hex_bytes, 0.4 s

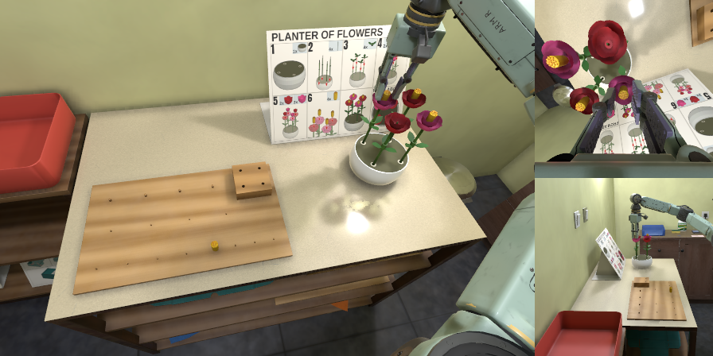R 294 384 535, 0 100 1, -99 0 16, 26. Base. Camera 629, 5 81 59, 100 -6 0

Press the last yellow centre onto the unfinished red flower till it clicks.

8128127557FA80B802C79800800800
